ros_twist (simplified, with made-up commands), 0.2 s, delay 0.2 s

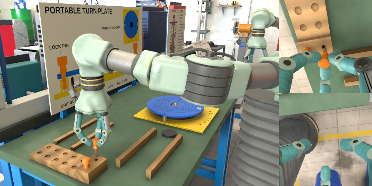R 342 -318 171, 0 0 -100, -38 -92 0, 54, tips 0 -35 147, 30 17 147, -30 17 147. L 385 655 96, 0 -1 -100, 56 -83 1, 14, tips 0 13 146, 14 -8 146, -13 -8 146. Base. Camera -113 993 424, 67 -68 -31, -71 -70 1

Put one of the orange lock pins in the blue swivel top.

right_twist: {linear: {x: 0.000, y: 0.000, z: 0.000}, angular: {x: 0.00, y: 0.00, z: 0.00}}
right_gripper: {position: 0.054}
right_thumb: {thumb_x: 0.000, thumb_y: 0.000, thumb_z: 0.000}
right_index: {index_x: 0.000, index_y: 0.000, index_z: 0.000}
right_middle: {middle_x: 0.000, middle_y: 0.000, middle_z: 0.000}
left_twist: {linear: {x: 0.045, y: -0.228, z: 0.003}, angular: {x: 0.00, y: 0.00, z: 0.00}}
left_gripper: {position: 0.000}
left_thumb: {thumb_x: 0.000, thumb_y: 0.000, thumb_z: 0.000}
left_index: {index_x: 0.000, index_y: 0.000, index_z: 0.000}
left_middle: {middle_x: 0.000, middle_y: 0.000, middle_z: 0.000}
cmd_vel: {linear: {x: 0.000, y: 0.000}, angular: {z: 0.00}}
